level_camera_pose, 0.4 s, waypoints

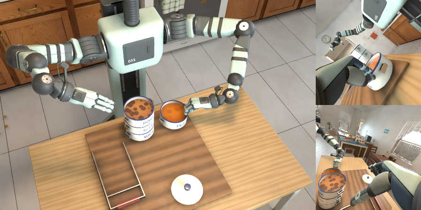R -189 891 707, 39 85 36, 87 -21 -45, 81, tips 13 -10 103, 18 89 104, 3 90 105, -11 90 102. L 141 1174 880, -52 85 -6, 84 53 8, 0, tips 13 -33 103, 17 -42 105, 4 -42 105, -10 -48 101. Base. Camera 1239, 1 79 61, 100 -1 0
R453723427539585536587479455081t500500500i500500500m500500500r500500500 L535793470448585494584553508000t500500500i500500500m500500500r500500500 B500500500

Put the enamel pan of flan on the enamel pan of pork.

L535777470447584494584554508000t505467480i498523486m500512492r500504499
